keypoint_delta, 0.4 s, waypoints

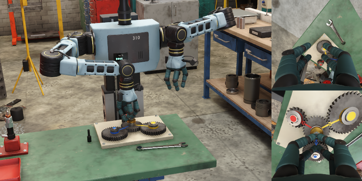R -60 713 1641, 0 100 0, 73 0 -68, 1, tips 19 -9 128, 19 8 128, -19 5 130, -19 -5 130. L 149 570 1624, 0 100 0, -56 0 -83, 29, tips 18 23 131, 19 -23 131, -19 -23 131, -19 23 131. Base. Camera 796, -1 34 94, 100 4 0

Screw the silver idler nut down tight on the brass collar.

R494502519519501501481501498t500520488i500468477m500466472r500534472 L500500500503500504498500496i500500500m500501500r500499500 B500500500
